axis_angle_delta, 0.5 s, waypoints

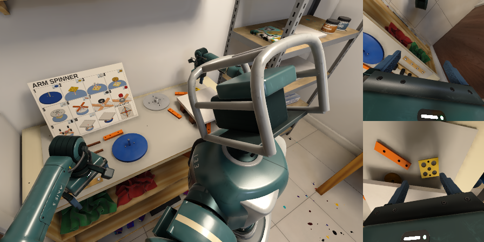R 422 -627 77, 0 1 -100, -14 -99 -1, 80. L 388 221 187, 0 0 -100, -4 100 0, 110. Base. Camera 41 331 771, 31 -63 -71, -87 -49 5

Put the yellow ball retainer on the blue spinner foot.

right position: 0.5 -2.1 -5.5; rotation: -0.13 -0.05 -0.99 3.5
